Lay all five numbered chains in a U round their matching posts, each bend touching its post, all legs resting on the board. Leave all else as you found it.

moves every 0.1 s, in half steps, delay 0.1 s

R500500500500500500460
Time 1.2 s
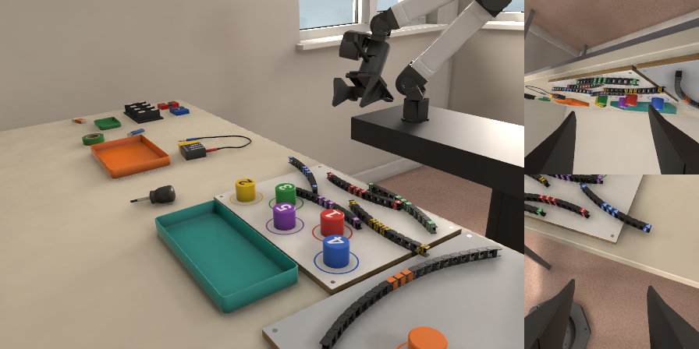C523 R544563521456572446423500564075 L605568418424558529488531406075

R500504497507494505460
R497512493516486511463
R490514483530470523500
R478514472547452538500
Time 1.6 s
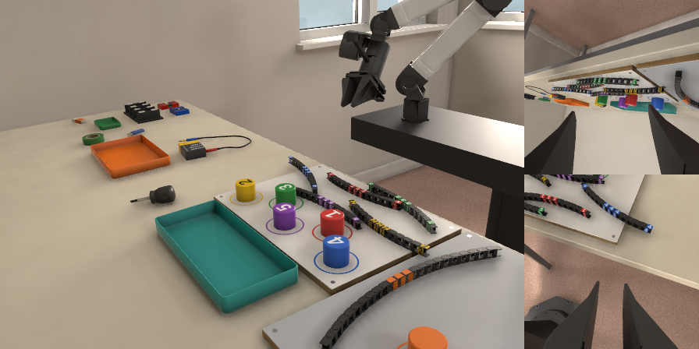C523 R544563519456572446420497560025 L605568418424558529488531406075

R466512462561436552500
R452506454570426564500
R445504449576418570500
R439504448578412574500
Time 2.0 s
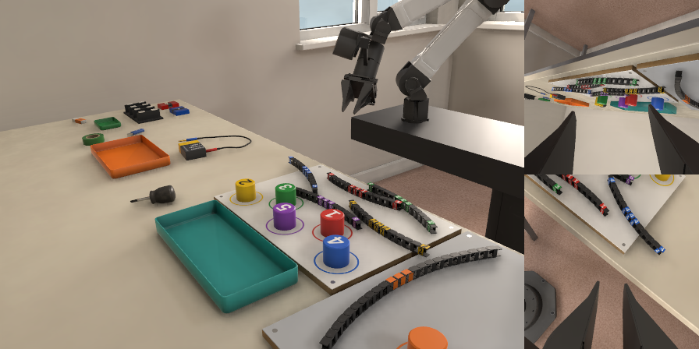C523 R544565511461575447409474531025 L605568418424558529488531406075

R437506447577410575500
R441514444576406573500
R447520443574402572500
R448520442576398570500
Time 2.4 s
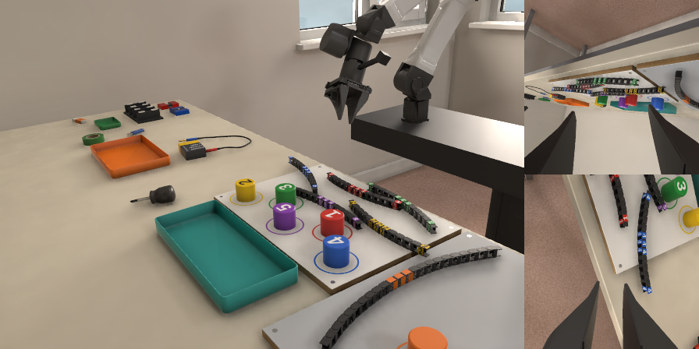C523 R540569499464581454421447470025 L605568418424558529488531406075

R450520443575394567500
R456522445573390563500
R459522447574388559500
R464526450573386553500
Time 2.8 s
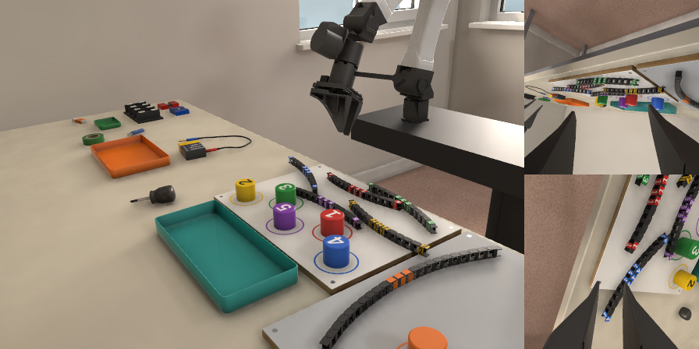C523 R537573488465585461463449422025 L605568418424558529488531406075

R464524453572384550500
R466524454572382548500
R468526458572380543500
R471528458572378540500
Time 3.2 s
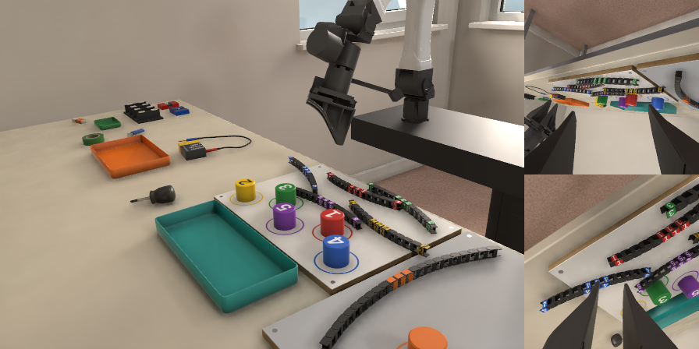C523 R533575478465587465513468406025 L605568418424558529488531406075

R472526456573376539500
R472524456572376536500
R472518453571374535500
R469516449569372534500
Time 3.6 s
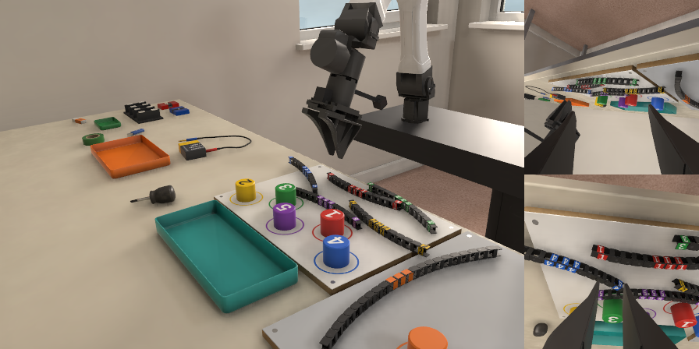C523 R529579466467590472570504429025 L605568418424558529488531406075

R469516447569370531500
R470516445569368531500
R470522442567370530500
R472530442564372527500
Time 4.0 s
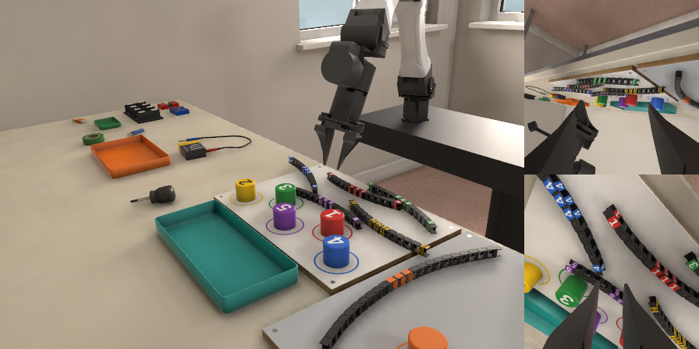C523 R526580456468591475593526475025 L605568418424558529488531406075

R472534439558382526500
R468536434548392526500
R474532440538410522500
R482526453527432517500
